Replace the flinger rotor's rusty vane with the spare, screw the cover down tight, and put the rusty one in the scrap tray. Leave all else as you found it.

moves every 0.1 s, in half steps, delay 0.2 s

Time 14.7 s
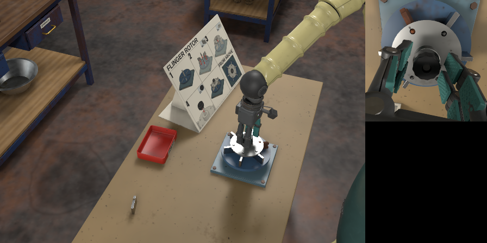C544 R546770509500600500428500430050e640659561

R501498497501604502500e508446413
R500500500502606499500
R500500500502606499500e502454398
R499500498502606499500
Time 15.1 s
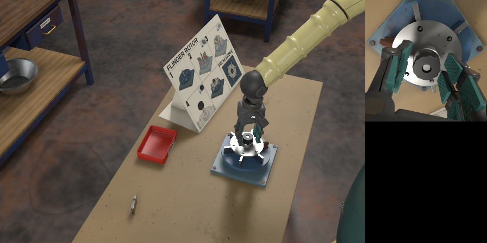C544 R546770509500600500400500503050e641647542

R502500499500604500500e499464393
R500498500501604502500e496468392
R500500500503598501500
R500500500502562499500e495488434
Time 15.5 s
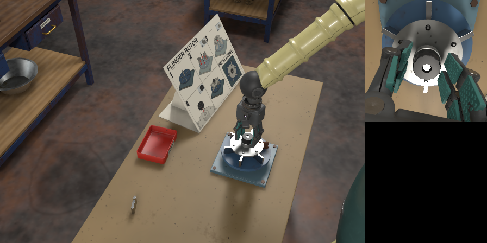C544 R546770509500600500433500574050e641639518

hold
hold
R500498500500498500460
R500498496500500500460
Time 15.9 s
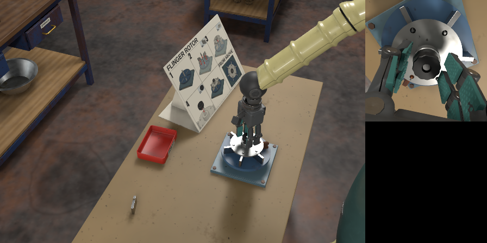C544 R546770509500600500456500590050e640637510

R499500498500500500460
R502502499500500500490
R502502499500492500490
R502500499500454500490
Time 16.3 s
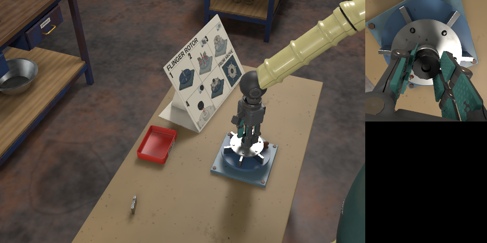C544 R546770509500600500456500590035e640637510

R502500499500414500500e509518592
R502500499498396501500
R502500499498394501500e505536619
R502500499497394499500
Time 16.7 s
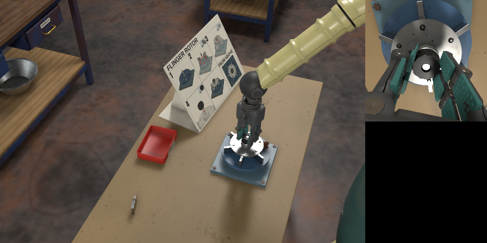C544 R546770509500600501416500555035e641641525

R502500499497392499500e501550615
R502500499497392499500
R502498499497394499500e495558604
R502498499497394499500
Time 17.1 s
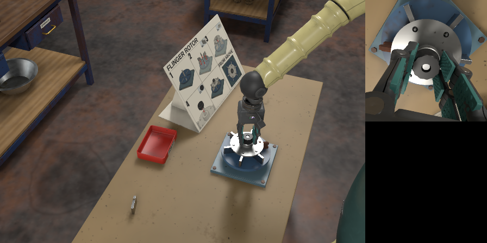C544 R546770509500600501402500478035e641650548

R502498499497392499500e490564591
R502498499499392498500e488566585
R502498499499394498500
R502498499499394498500e485562566
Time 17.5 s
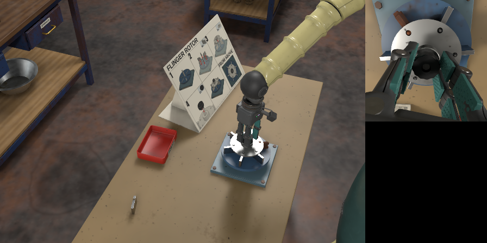C544 R546770509499600501448500414035e640663567

R502498499499394498500
R503496501499394498500e484558553
R503496501499394498500
R503496501499394498500e485554543
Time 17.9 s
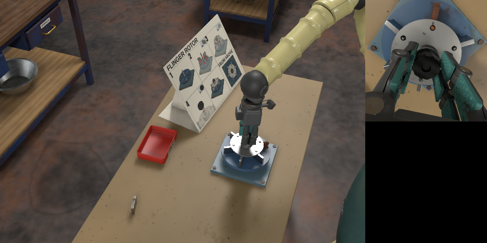C544 R546770509499600500526500403035e637675579

R503496501499394498500
R501496502499394498500e485550534
R501496502501394497500
R501496502501394497500e484546528
